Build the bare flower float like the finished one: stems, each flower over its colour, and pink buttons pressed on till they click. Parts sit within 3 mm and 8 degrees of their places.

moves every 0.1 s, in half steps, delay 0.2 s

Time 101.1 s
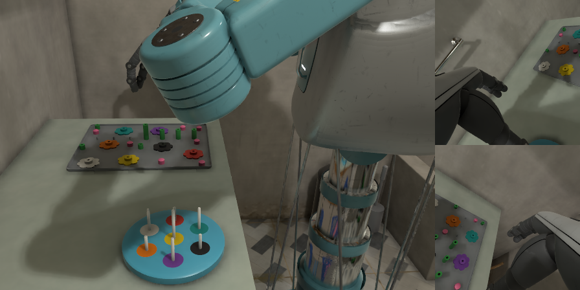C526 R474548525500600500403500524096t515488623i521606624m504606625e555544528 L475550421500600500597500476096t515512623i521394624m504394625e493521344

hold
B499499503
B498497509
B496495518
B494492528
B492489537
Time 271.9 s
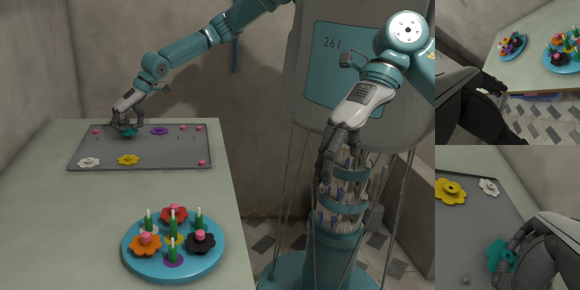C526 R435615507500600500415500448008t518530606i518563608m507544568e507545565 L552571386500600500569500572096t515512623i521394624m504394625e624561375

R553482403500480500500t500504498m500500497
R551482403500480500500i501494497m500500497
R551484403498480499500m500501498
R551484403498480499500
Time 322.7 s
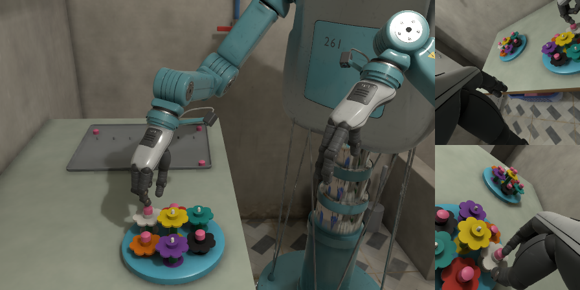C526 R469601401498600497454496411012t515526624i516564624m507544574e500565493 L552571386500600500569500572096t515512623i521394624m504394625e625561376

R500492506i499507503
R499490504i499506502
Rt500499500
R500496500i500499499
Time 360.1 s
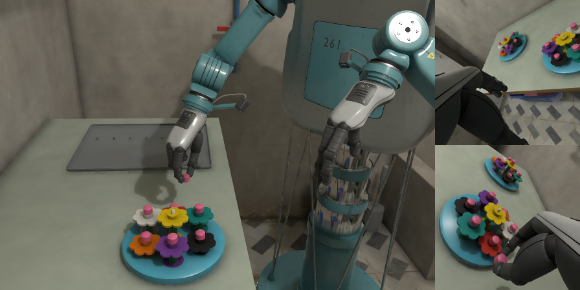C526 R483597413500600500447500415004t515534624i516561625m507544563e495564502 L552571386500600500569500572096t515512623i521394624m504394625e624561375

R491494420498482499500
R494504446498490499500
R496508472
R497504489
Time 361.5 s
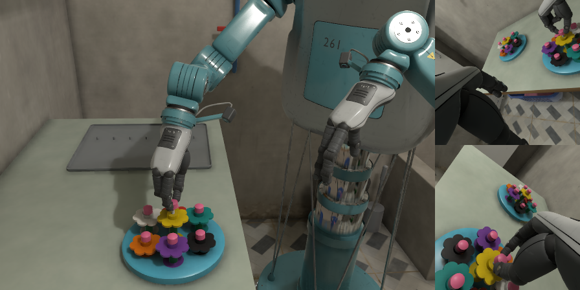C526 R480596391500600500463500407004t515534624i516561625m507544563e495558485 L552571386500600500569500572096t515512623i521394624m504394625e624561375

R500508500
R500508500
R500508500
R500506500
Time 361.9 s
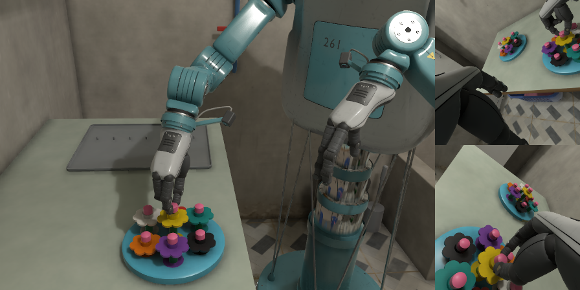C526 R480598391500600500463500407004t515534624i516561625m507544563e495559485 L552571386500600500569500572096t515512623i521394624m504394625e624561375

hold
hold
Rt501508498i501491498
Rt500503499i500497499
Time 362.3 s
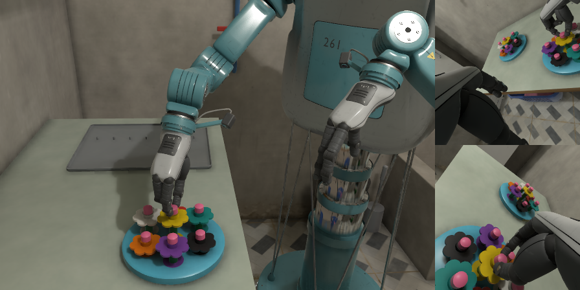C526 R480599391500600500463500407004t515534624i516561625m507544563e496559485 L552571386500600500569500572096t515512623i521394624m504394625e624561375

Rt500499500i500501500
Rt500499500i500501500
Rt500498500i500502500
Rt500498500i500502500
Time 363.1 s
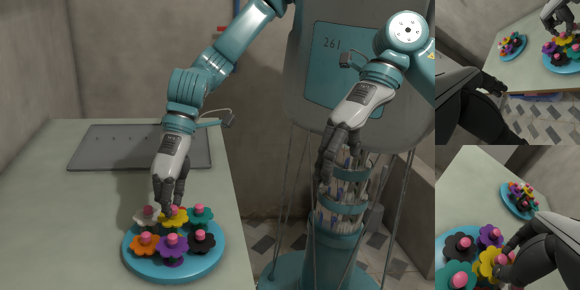C526 R480599391500600500463500407011t515529624i516566625m507544563e496559485 L552571386500600500569500572096t515512623i521394624m504394625e624561375

R500498500m499500506
R500490500m499500502
R502480501i500501500m500500502
R503478505m500500502
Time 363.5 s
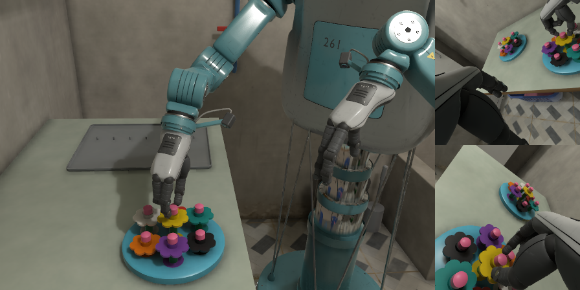C526 R480599391500600500463500407014t515526624i515567625m506543571e495559485 L552571386500600500569500572096t515512623i521394624m504394625e624561375

R504482514
R508490523m500500502
R510496528m500500502
R507500519
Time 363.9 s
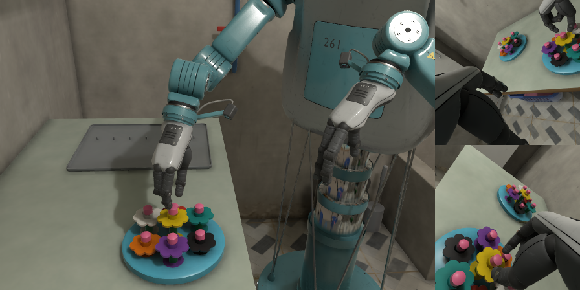C526 R481594394500600500463500407014t515526624i515568625m506543573e494559488 L552571386500600500569500572096t515512623i521394624m504394625e624561375

hold
R500500500
hold
R500500500
R500502500
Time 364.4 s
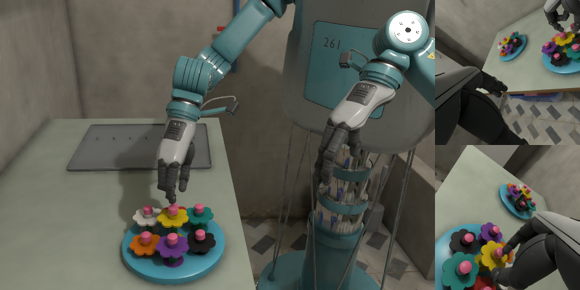C526 R482594396500600500463500407014t515526624i515568625m506543574e494560490 L552571386500600500569500572096t515512623i521394624m504394625e624561375

R500506500
R499516502
R501524502
R503532505
R502542507
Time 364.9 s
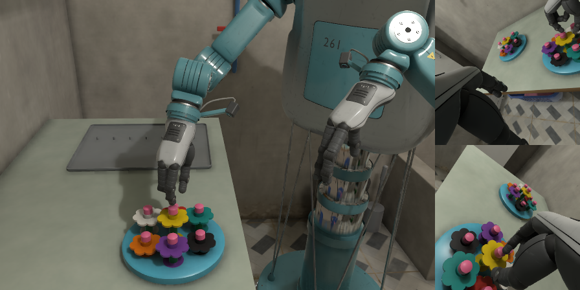C526 R482595396500600500463500407014t515526624i515568625m506543574e494560490 L552571386500600500569500572096t515512623i521394624m504394625e624561375

R501542509504500499500i500502501
R501534509e501502504
R502512507i499504502e494494498
R501492504
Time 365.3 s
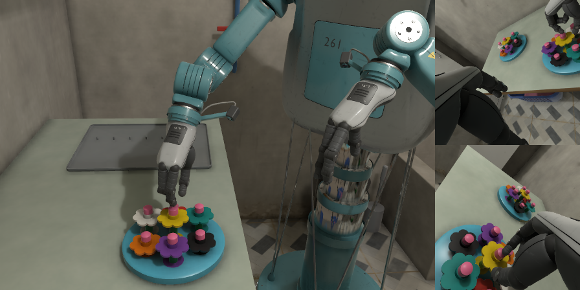C526 R482596396499600496464496407013t515526624i515565624m506543574e495561491 L552571386500600500569500572096t515512623i521394624m504394625e624561375

R499488502i499504502
Ri500502501
Ri500499500
hold
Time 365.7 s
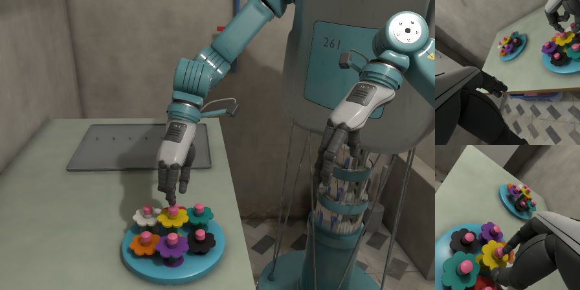C526 R482595396500600500463500407015t515526624i515570626m506543574e494560491 L552571386500600500569500572096t515512623i521394624m504394625e624561375

R499496502t500498500i500500499
R500482513t500492500i500506499
R499466529t500487500i500512499
R500452556t500485500i500514500
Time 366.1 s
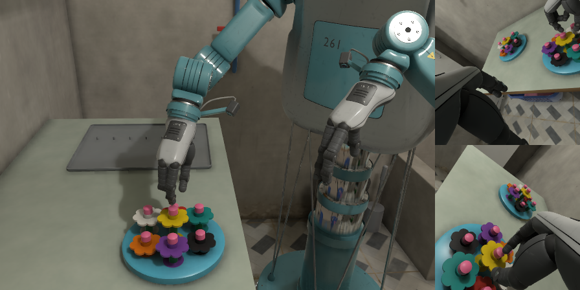C526 R482594397500600500464500407016t515525624i515569626m506543574e493559491 L552571386500600500569500572096t515512623i521394624m504394625e624561375

R500442582
R502442597
R503446601
R503456599
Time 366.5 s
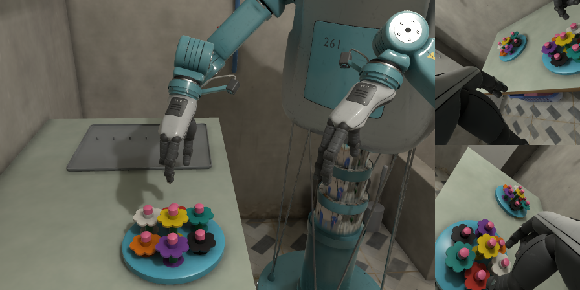C526 R482585408500600500463499407037t515511624i515583625m506543574e490558500 L552571386500600500569500572096t515512623i521394624m504394625e624561375

R502468590
R500486569
R501500544
R502506521
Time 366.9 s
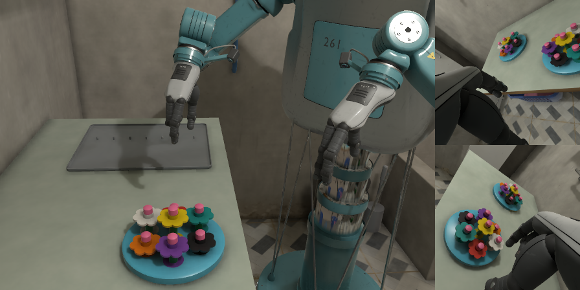C526 R482575428500600499463499407040t515509624i515584625m506543574e486555518 L552571386500600500569500572096t515512623i521394624m504394625e624561375

hold
hold
hold
hold
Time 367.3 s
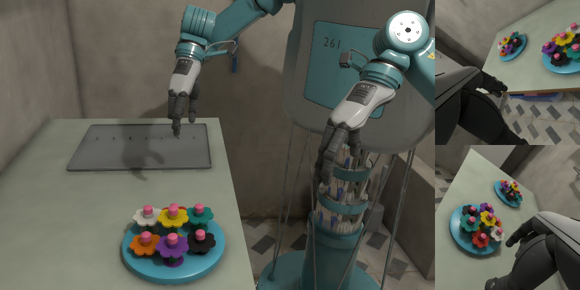C526 R482575434500600500463500407040t515509624i515584625m506543574e486554524 L552571386500600500569500572096t515512623i521394624m504394625e624561375

hold
hold
hold
hold
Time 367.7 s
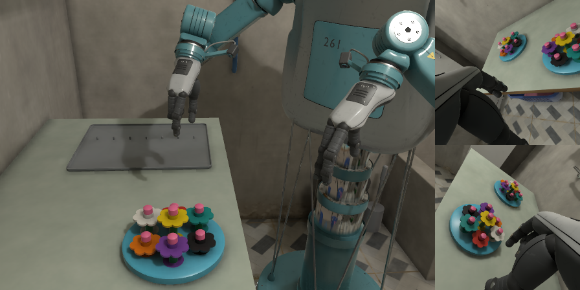C526 R482575434500600500463500407040t515509624i515584625m506543574e486554524 L552571386500600500569500572096t515512623i521394624m504394625e624561375

hold
hold
hold
hold
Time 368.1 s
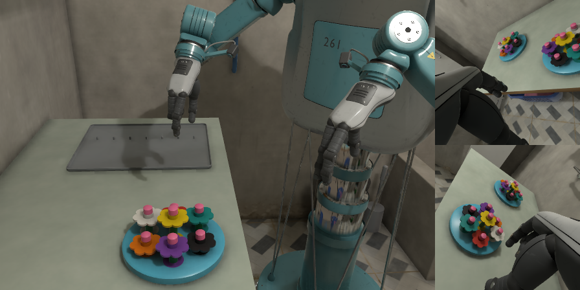C526 R482575434500600500463500407040t515509624i515584625m506543574e486554524 L552571386500600500569500572096t515512623i521394624m504394625e624561375

done
